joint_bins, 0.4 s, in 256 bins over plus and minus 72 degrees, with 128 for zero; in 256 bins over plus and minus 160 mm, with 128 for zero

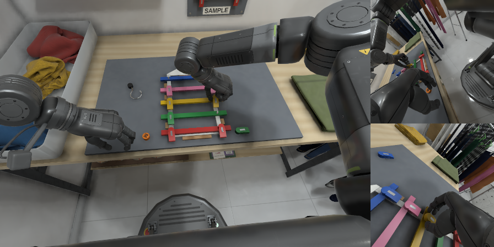R joints 101 18 -115 87 84 -103 159, 494 -162 47, 0 -2 -100, -1 -100 2, 22, tips 15 27 124, 24 64 125, 6 65 125, -10 43 56, -22 42 51. L joints 101 71 -102 135 104 -50 -29, 300 158 105, 0 0 -100, -7 100 0, 32, tips 15 -23 125, 24 -70 126, 7 -70 125, -10 -40 66, -21 -39 59. Torso joints 248. Base. Head -5 54. Camera 103 -5 521, 52 -6 -86, -9 -100 1

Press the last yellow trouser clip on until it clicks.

128 130 128 133 128 127 132 84 128 127 128 128 130 128 128 130 128 128 127 132 128 126 132 128 128 128 128 128 128 128 85 128 128 128 128 128 128 128 128 128 128 128 128 128 128 128 128 128 128 128 128 128
